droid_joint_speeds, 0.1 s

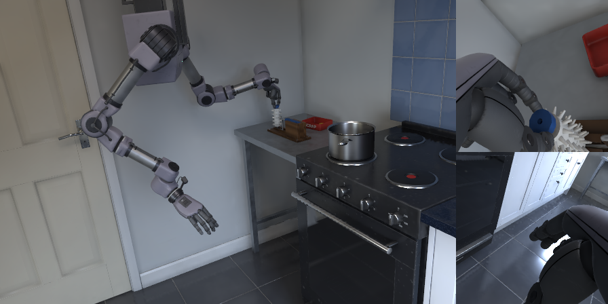R joints -52 6 103 113 24 -65, 116 -285 757, 31 9 -95, 66 -74 15, 96, tips 15 -12 123, 26 105 124, 5 106 125, -16 106 122, -40 102 103. L joints 14 24 89 -6 -81 54, 518 508 1003, 0 0 -100, -57 -82 0, 14, tips 20 -26 125, 22 -65 126, 5 -45 63, -12 -43 56, -28 -40 51. Torso joints 598. Camera 246 -1554 1476, -1 94 -33, 99 -3 -10

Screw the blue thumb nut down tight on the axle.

[0.00, 0.00, 0.00, 0.00, 0.00, 0.00, 0.00, 0.000, 0.000, 0.000, 0.000, 0.000, 0.000, 0.000, 0.000, 0.000, 0.000, 0.000, 0.000, 0.000, 0.000, 0.000, -0.01, 0.00, 0.00, -0.02, 0.03, -0.02, 0.85, -0.005, 0.018, 0.002, 0.001, -0.010, -0.006, 0.000, 0.000, 0.000, 0.000, 0.000, 0.000, 0.000, 0.000, 0.000, 0.000]
